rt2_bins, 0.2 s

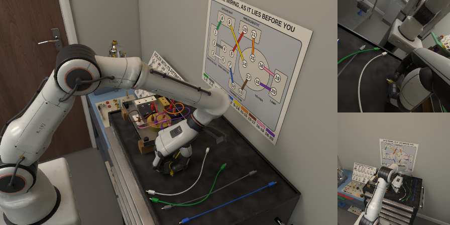R 512 -80 3, -4 1 -100, -98 18 4, 0, tips 25 53 155, 26 79 156, 10 64 89, -15 61 80, -31 59 73. Base. Camera 238 -651 740, 34 72 -60, 91 -42 0

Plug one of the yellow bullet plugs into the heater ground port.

0 128 128 128 128 128 128 255 128 126 129 128 130 128 128 128 128 128 128 128 128 128 128 128 128 128
